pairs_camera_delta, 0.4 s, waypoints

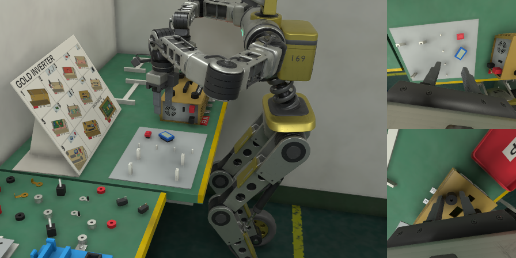R -49 -212 1677, -3 88 48, 76 -29 57, 38. L -92 -70 1320, -3 88 48, 47 -41 78, 50. Base. Camera 710, 3 -88 -48

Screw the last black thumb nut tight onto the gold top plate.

R: position x=+0 y=+0 z=+0 rotation rx=+1.4 ry=-45.4 rz=-24.3 | L: position x=+0 y=+0 z=+0 | base forward=+0 left=+0 turn_left=+0.0
